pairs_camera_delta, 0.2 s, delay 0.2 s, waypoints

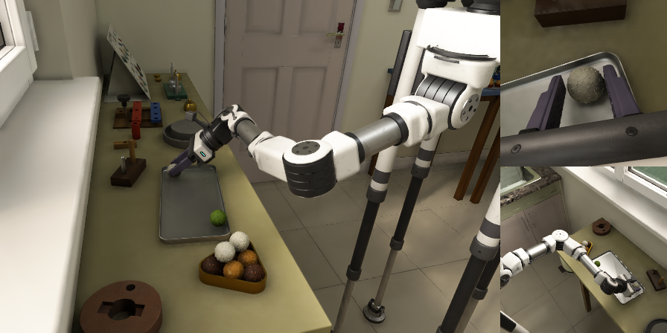R -213 2 1055, -79 57 23, -8 -47 88, 43. Camera 1352, 6 -88 -48

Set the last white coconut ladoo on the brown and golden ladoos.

position x=+0 y=+0 z=+0 rotation rx=-0.3 ry=+0.0 rz=+0.0 grip=-6
